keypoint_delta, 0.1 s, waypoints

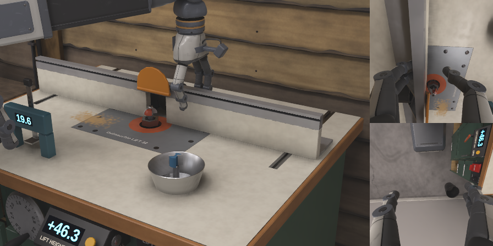R -244 247 481, 0 100 0, 54 0 84, 126, tips 0 -75 146, 12 74 147, -12 74 147. L 9 422 1105, 0 100 1, -55 1 -84, 51, tips 0 32 146, 12 -37 147, -12 -37 147. Camera 504, -1 40 92, 100 1 0

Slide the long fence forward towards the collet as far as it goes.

R500500500500500499500500499 L483501474509499515490500482t500500500i500513499m500512499
